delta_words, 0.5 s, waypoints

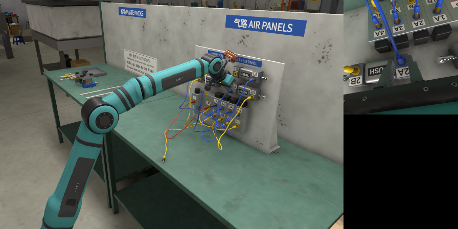R 305 445 1305, 56 71 43, -61 0 79, 28. Base. Camera 1597, 0 41 91, 100 0 0

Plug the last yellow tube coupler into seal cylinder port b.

R left 141 up 102 near 93 cw 27 tipright 1
